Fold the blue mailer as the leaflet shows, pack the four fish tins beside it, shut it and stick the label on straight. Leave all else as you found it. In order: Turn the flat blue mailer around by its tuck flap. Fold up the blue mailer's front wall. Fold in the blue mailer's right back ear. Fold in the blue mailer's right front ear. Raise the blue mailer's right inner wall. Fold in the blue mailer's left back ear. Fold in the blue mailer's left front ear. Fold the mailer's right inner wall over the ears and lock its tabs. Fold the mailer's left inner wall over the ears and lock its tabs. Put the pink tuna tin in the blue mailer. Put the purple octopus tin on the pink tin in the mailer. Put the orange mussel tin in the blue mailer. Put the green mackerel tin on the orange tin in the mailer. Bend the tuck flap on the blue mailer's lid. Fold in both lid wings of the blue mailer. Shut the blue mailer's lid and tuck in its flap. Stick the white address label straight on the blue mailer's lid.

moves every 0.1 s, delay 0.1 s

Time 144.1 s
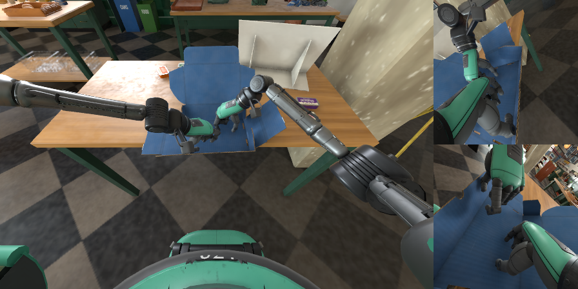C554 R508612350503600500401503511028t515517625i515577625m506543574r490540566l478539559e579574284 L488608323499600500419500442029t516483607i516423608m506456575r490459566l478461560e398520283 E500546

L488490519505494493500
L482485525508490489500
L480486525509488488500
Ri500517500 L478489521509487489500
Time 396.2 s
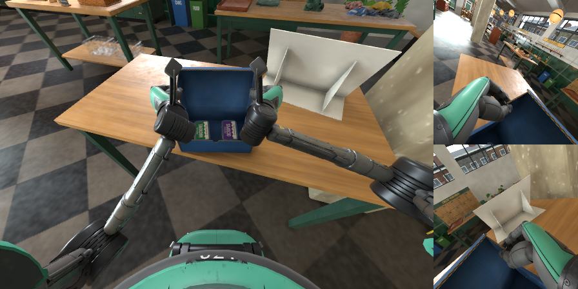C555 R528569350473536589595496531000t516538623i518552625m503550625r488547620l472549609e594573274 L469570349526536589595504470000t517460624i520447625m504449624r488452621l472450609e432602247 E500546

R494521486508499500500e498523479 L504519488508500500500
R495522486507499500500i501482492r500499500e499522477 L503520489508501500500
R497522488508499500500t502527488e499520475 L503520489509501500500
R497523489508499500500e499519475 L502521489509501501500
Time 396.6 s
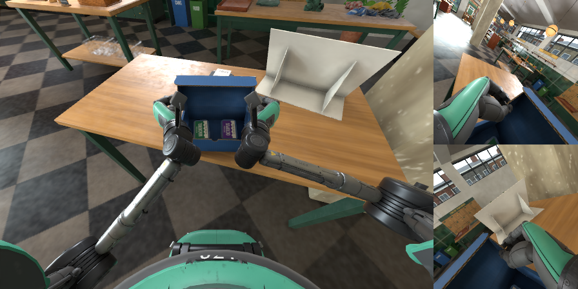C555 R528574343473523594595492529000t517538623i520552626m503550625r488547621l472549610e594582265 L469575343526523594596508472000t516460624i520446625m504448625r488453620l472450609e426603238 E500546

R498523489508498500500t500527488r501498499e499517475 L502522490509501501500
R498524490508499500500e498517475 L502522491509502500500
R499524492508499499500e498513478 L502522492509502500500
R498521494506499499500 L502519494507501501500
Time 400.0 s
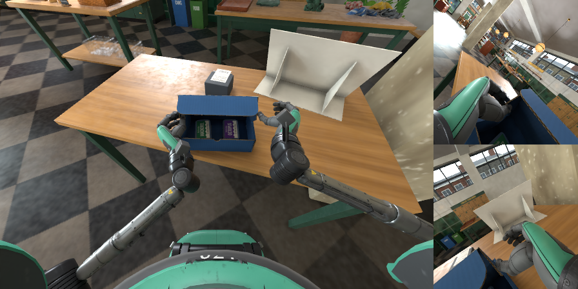C555 R540575341460542581584483551044t515517624i521576625m504577625r487577622l472578610e612573250 L469584337527506596595513473000t515460624i520447625m504448625r488453620l472450609e420602229 E500546

R507477514479484487500e515465516
R507478507479484487500
R506478505479483487500
R503480510478483487500
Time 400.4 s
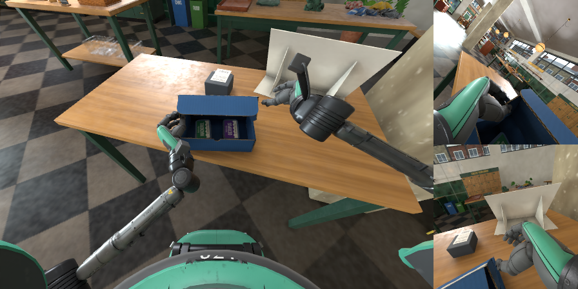C555 R542568345455569556568486572044t515517624i521576625m504577625r487577622l472578610e616561256 L469584337527506596595513473000t515460624i520447625m504448625r488453620l472450609e420601229 E500546

R501480517478483487500
R493482520479482487500
R485484516480482487500e473483546
R468488507482482487500e467482547
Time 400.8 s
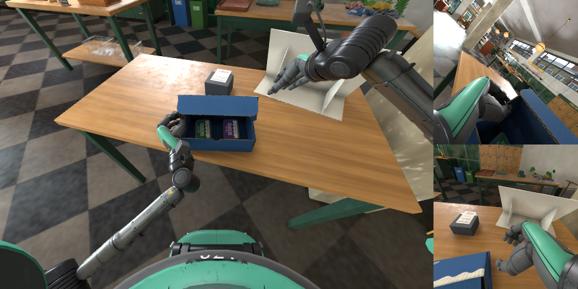C555 R541561350460589522547499588044t515517624i521576625m504577625r487577622l472578610e608555272 L469584337526506596595513473000t515460624i520447625m504448625r488453620l472450609e420601229 E500546

R454492500484482488500e460484546
R444496495486483489500e453487544 Li500514494r501503499
R442496494486483489500e449485539
R442497494487483489500e449478534
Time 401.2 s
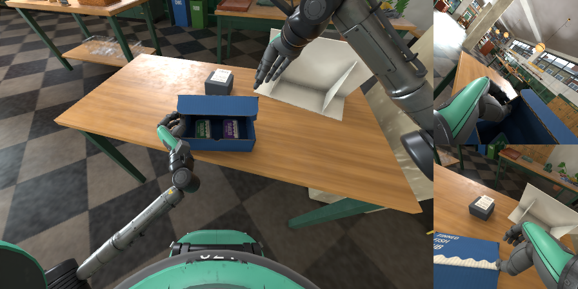C555 R523558349474596493526513596044t515517624i521576625m504577625r487577622l472578610e591549289 L469584337526506596595513473000t515460624i521447625m504448625r488453620l472450609e420601229 E500546

R442496494487483489500e451466529
R443498493486484489500e451459524
R446497493487485490500e449460518
R463505493492489493500e468474508
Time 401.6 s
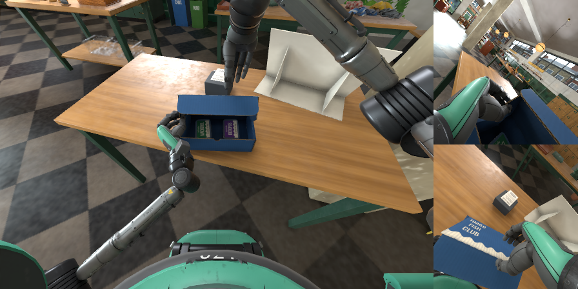C555 R501557345494595470507530595044t515517624i521576625m504577625r487577622l472578610e570534299 L469584337526506596595513473000t516460624i521447625m504448625r488453620l472450609e420601229 E500546

R484514493e493492501
R500520493501500500500 Li499512495
R503521492502501501500
R501520492502500501500
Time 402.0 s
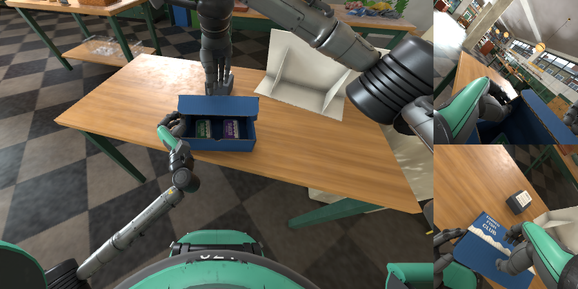C555 R494562342501594466502534594044t515517624i521576625m504577625r487577622l472578610e568533300 L469584337527506596595513473000t516460624i521447625m504448625r488453620l472450609e420601229 E500546

R500520492
R500513495501500500500 Lt498474487r501504498
R500508496
R500505498m501500501
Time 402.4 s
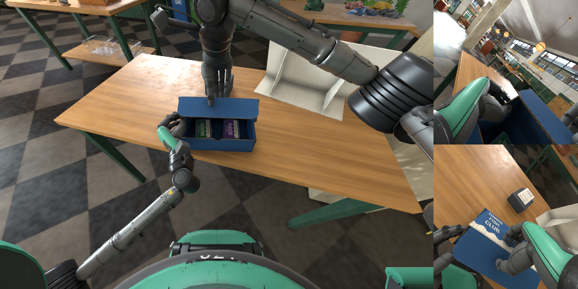C555 R495568339500595469502531595045t515517624i521577625m503577624r487577622l472578610e571536299 L469585337527506596595513473000t515460624i522447625m504448625r488453620l472450609e420601229 E500546

hold
Rm501500502
Lt499485494i499507497m500505498r500503499
Rt500501500 Lt500499500i500501500m500501500r500501500
Lt500501500i500499500m500499500r500499500l500499500
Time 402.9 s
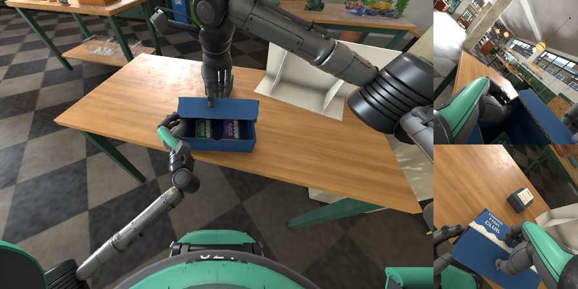C555 R495568340500595470502530595045t515516624i521576625m504576625r487577622l472578610e571537299 L469585337527506596595513473000t514461624i521447625m504448625r488453620l472450609e420601229 E500546

Lt500501500i500498500m500498500r500497500l500498500
Lt501501500i500498500m500498500r500497500l500497500
Lt501502500i500498500m500497500r500496500l500496500
Rt500502500 Lt501507500i500492500m500491500r500489501l500489500
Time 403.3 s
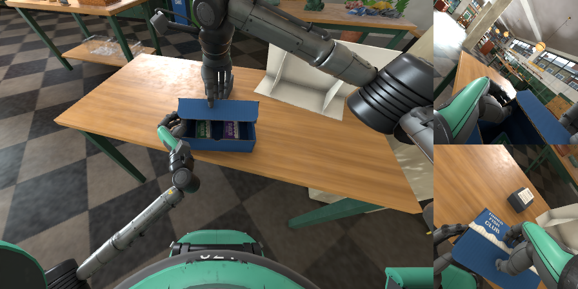C555 R494569339500595469502531595044t515517624i521576625m504576625r487577622l472578610e571537299 L469584337527507596595513473003t514463624i521444625m504446625r488451620l472448609e420601229 E500546

Rt500501500 Lt500512500i500487500m500486500r500476502l500485500
Lt500516500i500483500m500483500r500476501l499483500
Lt500518500i500482500m500482500r500480500l500481500
Lt500519500i500482500m500482500r500487500l500479500
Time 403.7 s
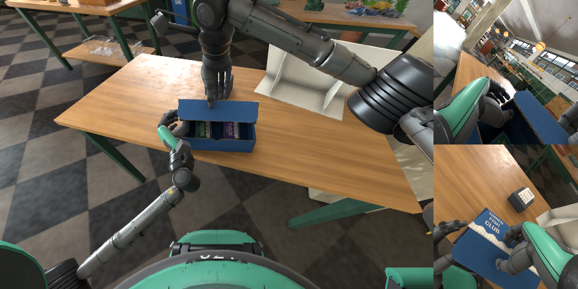C555 R494569339500595469502531595044t515517624i521576625m504576626r487577622l472578610e571537299 L470584337527507596595513472033t515477624i521428625m504429625r488426622l472430609e420601229 E500546

Lm500487500r500489500l501487500
Ll501495500
Rm499501500 Ll500497500
hold
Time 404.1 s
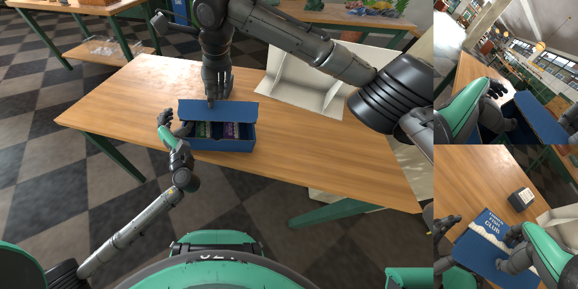C555 R494569339500595469502531595044t515517624i521576625m504576626r487577622l472578610e571537299 L470584337527507596595513472063t515492625i521414625m504414625r488414622l473413610e420601229 E500546

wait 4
Rt500499500
L494499494500502500500
L480499482499505500500
L468495481496508502500
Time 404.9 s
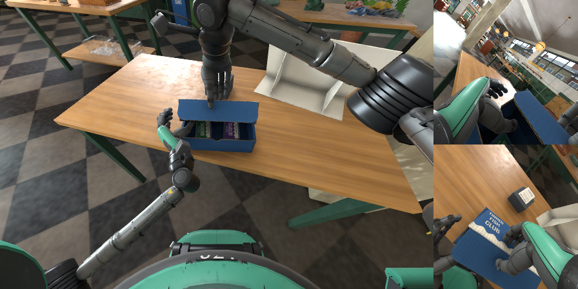C555 R494569339500595469502531595045t515517624i521576625m504577625r487577622l472578610e571537298 L468584336528507596595513471065t515493624i521414625m504413625r488413622l472411609e415600226 E500546

Rt500501500m501500500 L462488495491510506500e445469489
L467481514486512510500e449466510
L480477528482514513500e457466529
L491476532480516515500e465466540
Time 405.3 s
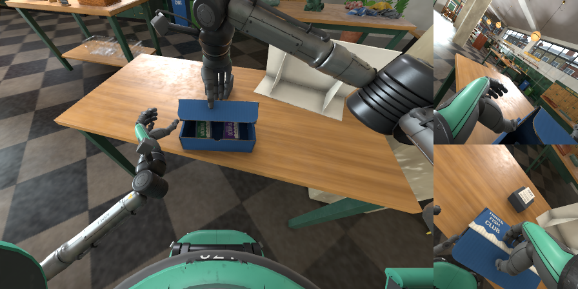C555 R495569339500595469502531595045t515517624i521576625m504578625r487577622l472578610e571537299 L455580335541523588588516455065t515493624i521414625m504413625r488413622l472411609e396587228 E500546

Rm500499500 L495475528479517516500e468461542
Rm500499500 L495476522479517517500
Rm500499500 L494476520479517517500
L495477521478517516500
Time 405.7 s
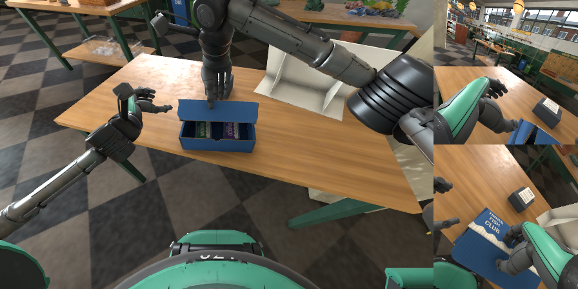C555 R494569339500595469502531595045t515517624i521576625m504577625r487577622l472578610e571537298 L454573344550552570573518434065t515493624i521414625m504413625r488413622l472411609e387576240 E500546

Rm500498500 L496476524478517516500
L497477526479518516500
Rt499501500 L499479526480519516500
L501483524483521516500
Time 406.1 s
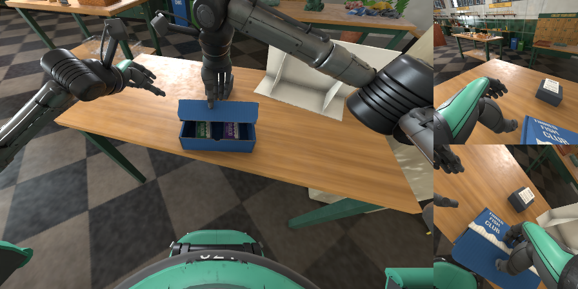C555 R494569339500595469502531595045t515517624i521576625m504577625r487577622l472578610e571537298 L451564354547581534549508413065t515493624i521414625m504413625r488413622l472411609e387562262 E500546

Rm499498500 L504487521489525514500
L506493519494528512500
R500500499 L508498517498530509500
L509501515500530508500
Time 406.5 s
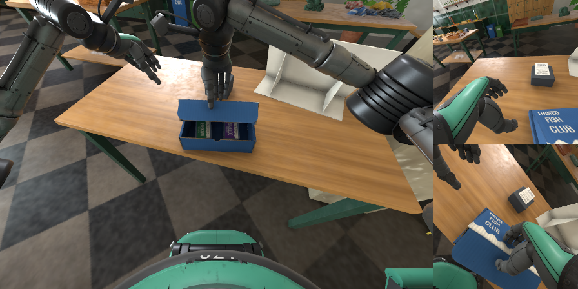C555 R494569339500595469502531595045t515517624i521576625m504577626r487577622l472578610e571537298 L453561361537593506515501401065t515493624i521414625m504413625r488413622l472411609e394557274 E500546

L510502514501530507500
Rt500501500 L510502513502531507500
L510503513502531506500
Rm501498499 L510502513502531506500
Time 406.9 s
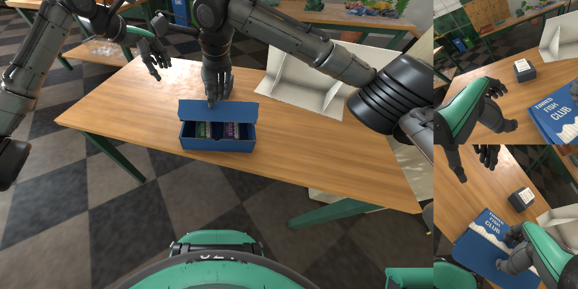C555 R494569339500595469502531595044t515517624i521576625m503577626r487577622l472578610e571537298 L456561366528596492472501404065t515493624i521414625m504413625r488413622l472411609e401554282 E500546

Rt501501500 L511503513501531507500
Rm501497499 L509502511501525506500
L505501506501514503500
Rt500502500m500498500
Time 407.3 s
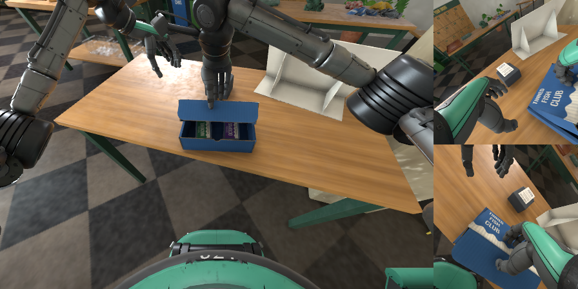C555 R494569339500595469502531595044t515517624i521576625m505576625r487577622l472578610e571537298 L459563371516597484438498421065t515493624i521414625m504413625r488413622l472411609e410549289 E500546

hold
hold
hold
R499500499m500498500 B500500499
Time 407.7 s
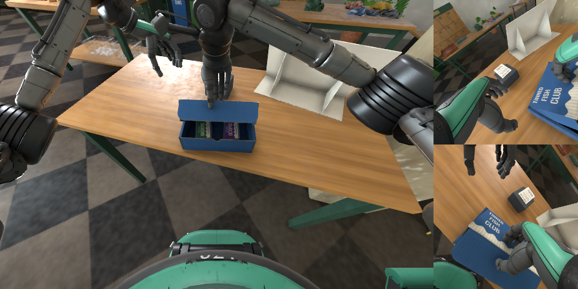C555 R494569339500595469502531595044t515518625i521576625m504576625r487577622l472578610e571537299 L459563371516598485437498422065t515493624i521414625m504413625r488413622l472411609e410550289 E500546

R497500499500499500500 B500501496
R494500499500498500500 L500499499 B500502492
R492501498500498500500 B501503489
R490500498500497500500 B501503486
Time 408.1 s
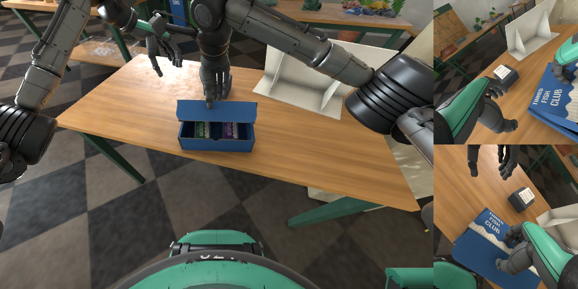C555 R493569339501595469500531595044t515518625i521576625m504576625r487577622l472578610e569537299 L459562371516598485437498422065t515493624i521414625m504413625r488413622l472411609e410550289 E500546

R488500498500497501500m500498500 B501503483
R487500498500496501500t500501500 B501504481
R486500496500496500500 B502504479
R485500496500495500500t500500499 B501505477
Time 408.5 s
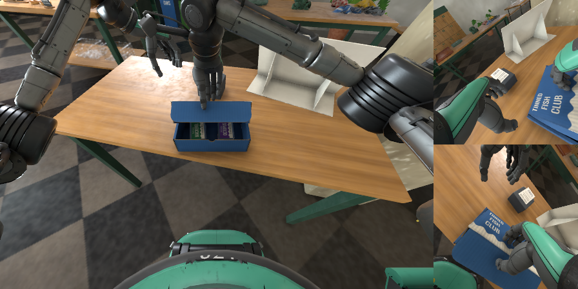C555 R488569338502595469495531595043t515518625i521576625m504576625r487577622l472578610e566537300 L459562371516598485437498422065t515493624i521414625m504413625r488413622l472411609e410550289 E500546

R484500496500495500500 B501505476
R484500496500495500500 B501506475
R483500495500495500500m500499499 B502505475
R484501495500496500500t500500501 B502505476
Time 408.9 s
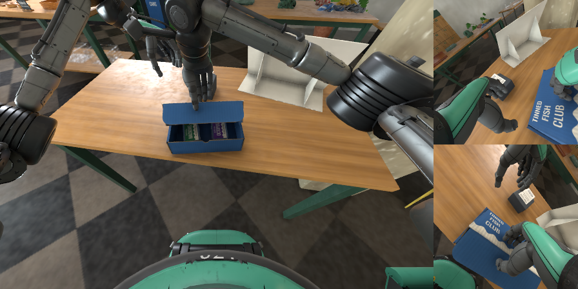C555 R481569336505595469488531594043t515518624i521576625m504576625r487577622l472578610e561537300 L459562371516598485437498422065t515493624i521414625m504413625r488413622l472411609e410550289 E500546

R486500495500496501500 B502504477
R487500495500496500500m500500501 B501504479
R488500495500496500500m500501501 B501504481
R490500496500497500500 B501504483
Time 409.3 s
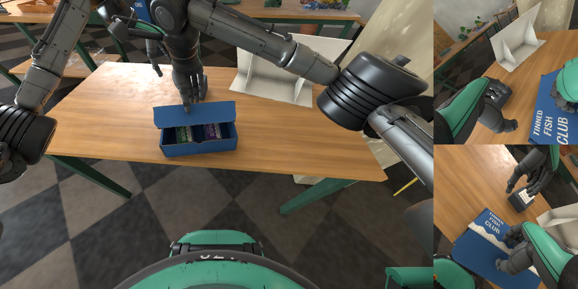C555 R476569335506595469483531593043t515518625i521576625m504576625r487577622l472578610e556536300 L459562371516598485437498422065t515493624i521414625m504413625r488413622l472411609e410550289 E500546

R491500497500497500500m500501500 B501503485
R493500498 B501502489
R496500498500498500500 B501502492
R498500499
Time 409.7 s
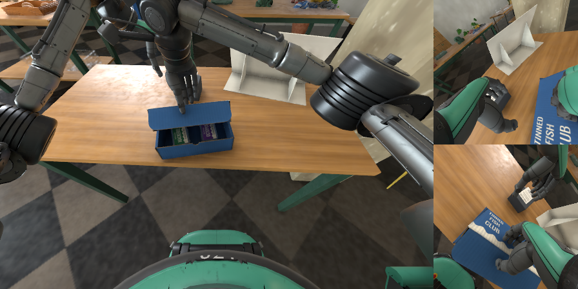C555 R473569334508595469480531593044t515517625i521576625m504577625r487577622l472578610e554536300 L459562371516598485437498422065t515493624i521414625m504413625r488413622l472411609e410550289 E500546

R499500499
hold
Rt500500499
hold
hold
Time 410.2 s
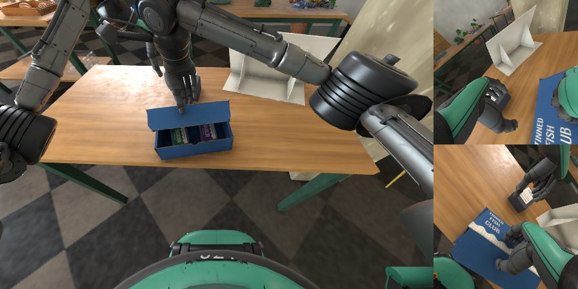C555 R473569333508595469480531593044t515517624i521576625m504577625r487577622l472578610e554536300 L459562371516598485437498422065t515493624i521414625m504413625r488413622l472411609e410550289 E500546

hold
L503512500501510501500
Rt500500501 L506525500503520501500
L508534499503527502500
Rm500499500 L507534499503527502500
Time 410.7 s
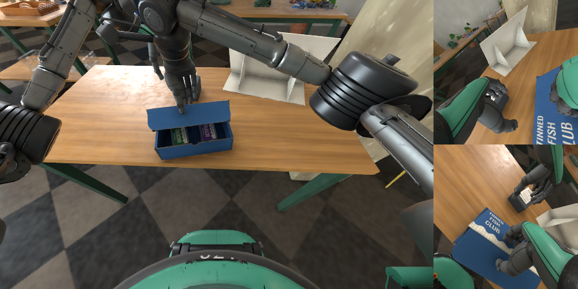C555 R473569333508595470480531593045t515517624i521576625m504577625r487577622l472578610e554536300 L461569371513598485425499434065t515493624i521414625m504413625r488413622l472411609e413551290 E500546

Rt500501500 L507533499503527502500
L507534499503525501500
L506538497503521501500
L505544496502516501500
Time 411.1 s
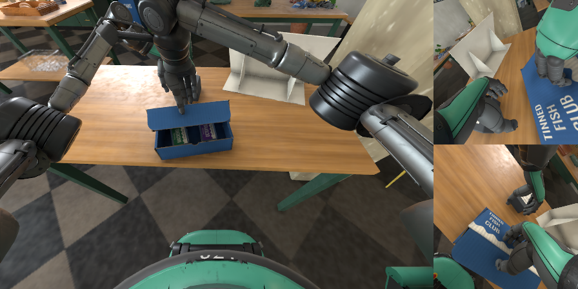C555 R473569333508595470480531593044t515517625i521576625m504577625r487577622l472578610e554536300 L463582371505599485406500465065t515493624i521414625m504413625r488413622l472411609e421552293 E500546

L503547494501509501500
L503544492
L502529486
L502512482
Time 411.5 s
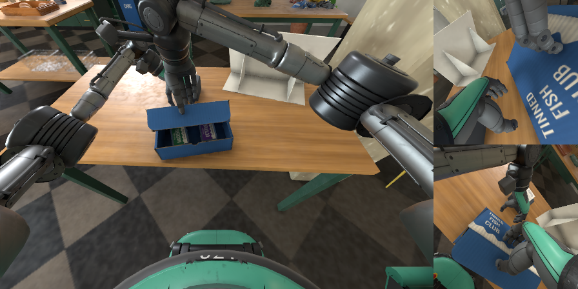C555 R473569333508595470480531593044t515517625i521576625m504576625r487577622l472578610e554536300 L464600368503599486403499476065t515493624i521414625m504413625r488413622l472411609e421560290 E500546

L502500486
L501499493
hold
L500500500500500500500
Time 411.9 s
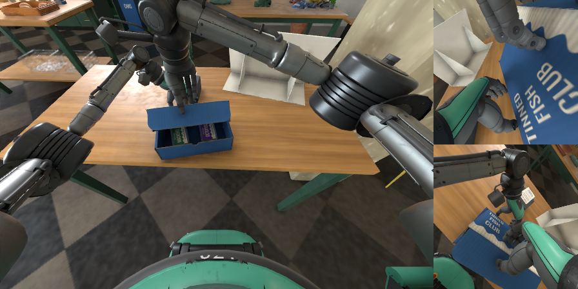C555 R473569333508595470480531593044t515517624i521576625m504577625r487577622l472578610e554536301 L465601364503599486403499475065t515493624i521414625m504413625r488413622l472411609e418563288 E500546

Rt501501499
R501501498503501501500
R502502494509502502500
R503504491514502503500t500501500
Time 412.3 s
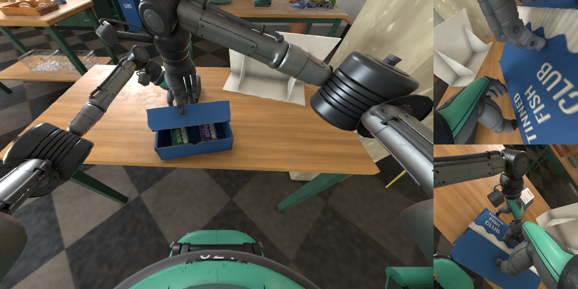C555 R473570333507596472480529594044t515517624i521576625m504577625r487577622l472578610e555537300 L465602363503599486403499475065t515493624i521414625m504413625r488413622l472411609e418563288 E500546

R503505490515502503500
R502507491516502503500t500500501m501500501
R501510492516501503500
R502513493516500503500
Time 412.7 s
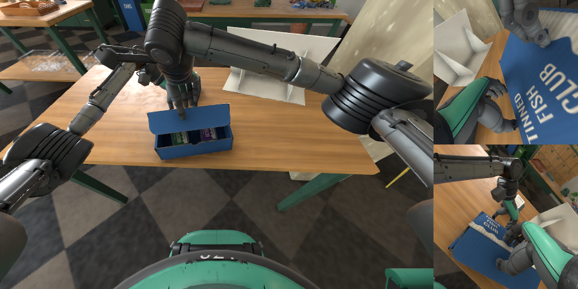C555 R474572330501600496482505598044t515518624i521576625m505576626r487577622l472578610e562539300 L465602363503599486403499475065t515493624i521414625m504413625r488413622l472411609e418563288 E500546

R502514494516500503500m499500499
R502515495516500503500m499500499
R501518496516500502500e507506498
R501522496516500502500e506507498
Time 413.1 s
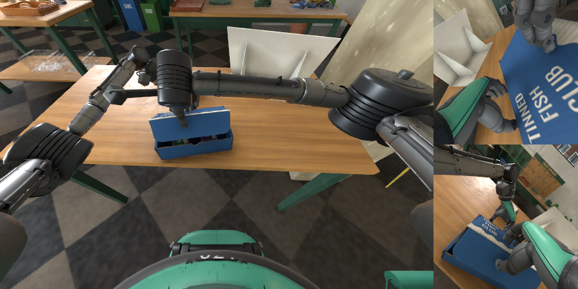C555 R474577329497599514482485597045t515516624i521576625m504576625r487577622l472578610e565542299 L465601364503599486403499475065t515493624i521414625m504413625r488413622l472411609e418563288 E500546

R501524496516500503500
R502526494516501503500
R503525490515501503500t500504500
R502520489511500502500 Lt501500500
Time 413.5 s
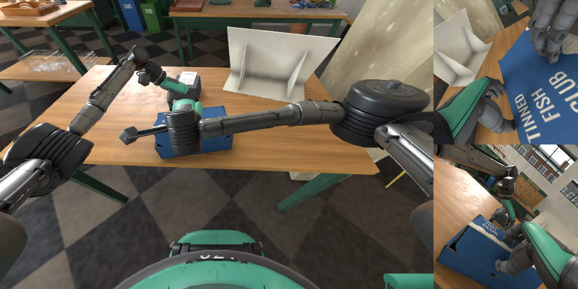C555 R474586327493592538484461591048t515515625i521578625m504579625r487577622l472578610e567547298 L465602364502599486403499475065t514493624i521414625m504413625r488413622l472411609e418563288 E500546

R502515493i500498500m500498500r500498500
R501512497500500499500t501507499i500491499m500494499r500498500l500496500 Lt502500500
Ri500490499r501499500
hold
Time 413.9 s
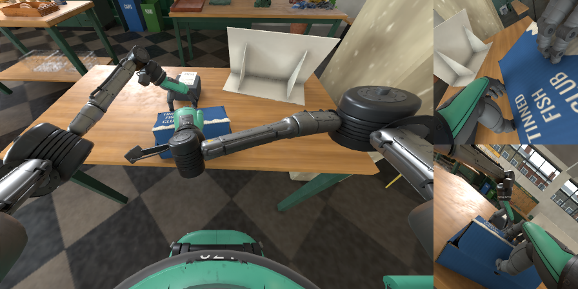C555 R474587326492590544484455588050t515518624i521583625m504584625r487580622l472575610e567548298 L465602364502599487403499475065t514493624i521414625m504413625r488413622l472411609e418563288 E500546

R501509500
R500505503495500499500
R498500506492501498500
R497496509491501498500e497493502 Lt502500500
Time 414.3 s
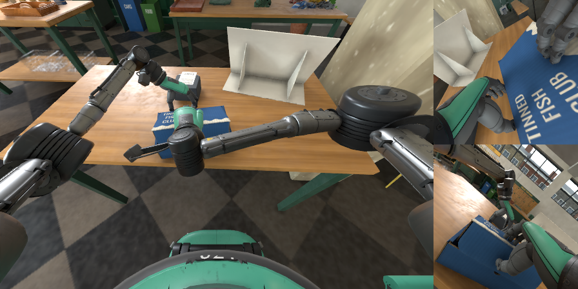C555 R474586326493591540484459590050t515516624i521580625m504582625r488579622l472574610e567547298 L465602364502599487403499475065t514493624i521414625m504413625r488413622l472411609e418563288 E500546

R497493511493501499500t501508499i500493500m500495500
R497494513495501500500 Li499499500
R498496513 Lt503500500
R499499510
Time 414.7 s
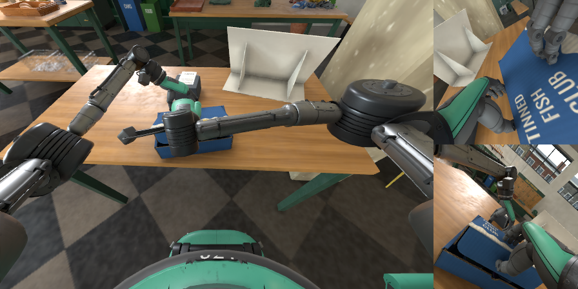C555 R473584330494594533484466593045t514515624i521575625m504577625r488579622l472574610e566545299 L465601364502599487403499475065t514493624i520413625m504413625r488413622l472411609e418563288 E500546

R500500506t501510499i500499500m501499500r500499500
Li501500500
Rt501507499
Rr500499500 Lt504501500
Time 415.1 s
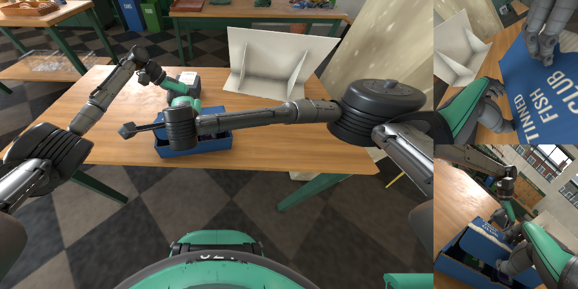C555 R473584331494594533484466593044t514517624i521574625m504576625r488577622l472574610e566545299 L465601364503599487403499475065t514493624i521413625m504413625r488413622l472411609e418563288 E500546

Lt505501500
R501504500502500500500t501506500i500501500
R501508497505500500500t501505500r500499500
R502511494507500501500t501504500m500501500
R502511493507500501500i500501500 Lt505500501
R502510492t501505499m500499500r499499500
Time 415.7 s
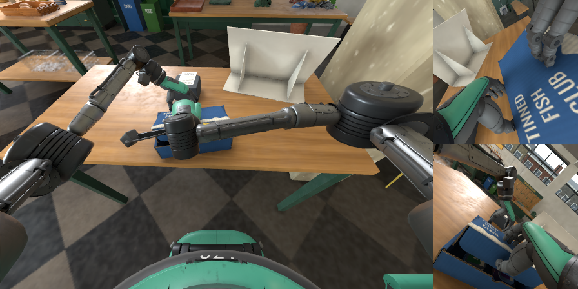C555 R473586329493592539484460590045t515517624i521576625m504578625r488577622l472574610e566547298 L465602364503599487403499475065t514493624i521413625m504413625r488413622l472411609e418563288 E500546

R502510492t501508499i500498500
R501507494r500498499
hold
Rt501507499m500495499r500499500
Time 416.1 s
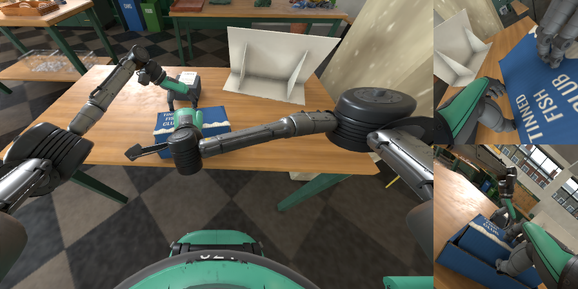C555 R474589326493591542485457589047t515518624i521579625m504581625r487576622l472574610e566549298 L465601364502599487403499476065t516494625i521413625m504413625r488413622l472411609e418563288 E500546

hold
Lt503500500
R500501500497500499500
R500501501490500498500e500496501 Lt503500499
R500501502484501497500
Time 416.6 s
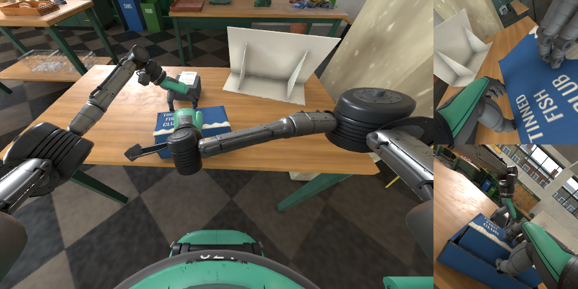C555 R474589326494593537484462591046t515518624i521578625m504580625r487575622l472574610e566548298 L465601364502599487403499476066t516494625i521413625m504413625r488413622l472411609e418563288 E500546

R500500503481501497500
R500500505480500497500r500499500
R499499507480500497500t500506500i500495500 Lt503499500
R499499509480500497500t500507500r500499500e494495502
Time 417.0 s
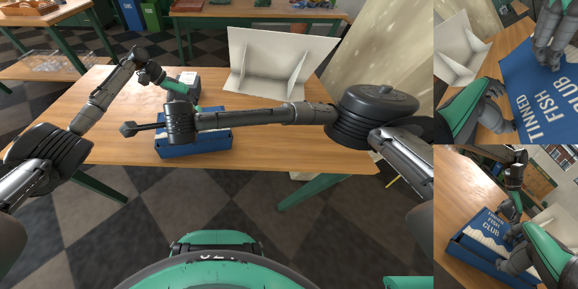C555 R474589327498599512483488598044t515517624i521576625m504577625r487574622l472574610e565547298 L465601364502599487403499476065t515494624i521413625m504413625r488413622l472411609e418563288 E500546

R498500510480500497500t500510499i500495500m500497500r500498500l500499500e491495502 Lt503499501
R499502510483500497500t500513498i500495499l500498500e491497502
R499507508489500498500t501513498
R500512504497500500500t501509499i500499500r500499500
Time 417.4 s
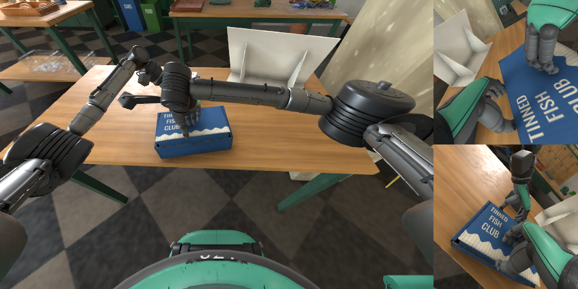C555 R473589329502600491483509598038t515520624i521571625m504575625r487573622l472573610e563546299 L465601364503599487403499476065t515493624i521413625m504413625r488413622l472411609e418563288 E500546

R501518500507500501500t500498500i500507501m500502501r500504500l500506500
R501520497511500501500i500509501
R501513497509500501500i500510501m499503501r500504500
R500506498i501508501m499503501
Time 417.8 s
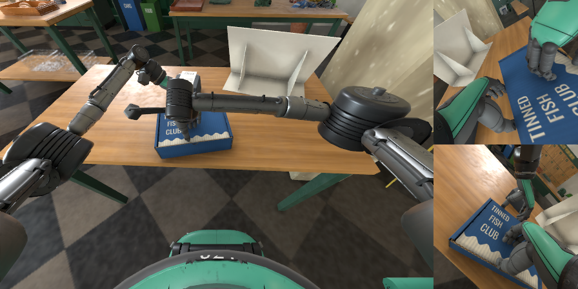C555 R473594329500600500483500599041t515518624i521573625m504575625r487576622l472578610e564549298 L465601364502599487403499475065t515493625i521413625m504413625r488413622l472411609e418563288 E500546

Ri501508501m499503501
Ri501508501
Rm500503501
Ri501508501 Lt503499500
hold
Ri501508501m500503501
Ri501509501
Rm500504501
R501504501i501506501m500502501r500499500 L500499500
R504491502499499500500t501500501i500503501m500501501l500499500 L499484504
